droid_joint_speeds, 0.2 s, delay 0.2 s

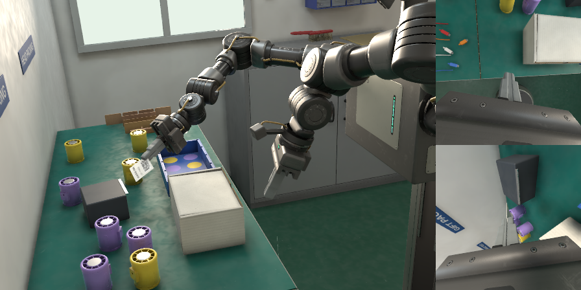R joints 100 42 -116 96 -7 -16 22, 729 -183 152, 76 50 -42, -42 -12 -90, 0. L joints 135 33 -122 130 -55 3 -9, 492 195 191, 37 -15 -92, -24 -97 6, 0. Torso joints 627. Base. Camera 775 1085 697, -18 -91 -39, -97 22 -7

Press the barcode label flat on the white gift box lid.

[0.12, -0.21, 0.09, 0.63, -0.42, -0.79, 0.67, 1.00, -0.31, -0.33, 0.09, -0.84, 0.18, 0.36, -0.34, 1.00, -0.002, 0.000, 0.000, 0.00]
